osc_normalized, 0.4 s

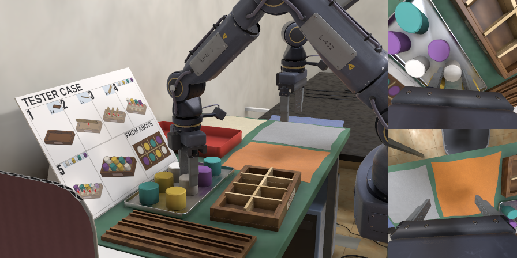R 412 -170 129, 0 0 -100, 0 100 0, 110. L 533 209 44, 0 0 -100, -80 60 0, 45. Base. Camera -7 1102 472, 48 -83 -28, -87 -50 -2

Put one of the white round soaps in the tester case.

[0.000, 0.000, 0.000, 0.000, 0.000, 0.000, -1.00, -0.003, -0.001, 0.201, 0.000, 0.000, 0.000, 0.30, 0.000, 0.000, 0.000]
